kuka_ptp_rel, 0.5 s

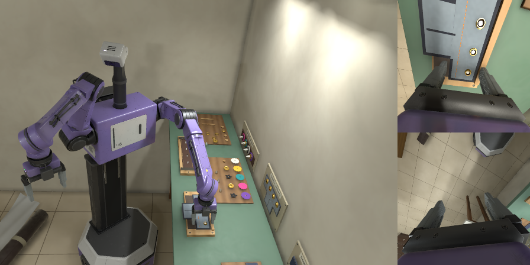R joints 165 -15 -54 101 51 -99 -25, 360 -466 336, 0 0 -100, 0 100 0, 94. L joints 116 -14 14 55 9 -70 5, 623 63 37, 3 3 -100, 61 79 4, 76. Torso joints 736. Base. Camera 1165 -666 1099, -55 63 -55, 69 72 12

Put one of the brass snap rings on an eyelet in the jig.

R: PTP_REL {A1 0.10, A2 -0.13, A3 0.01, A4 0.12, A5 0.01, A6 -0.02, A7 0.01}
L: PTP_REL {A1 11.61, A2 3.92, A3 0.52, A4 11.84, A5 1.47, A6 0.03, A7 1.29}
L: GRIP(33.3)
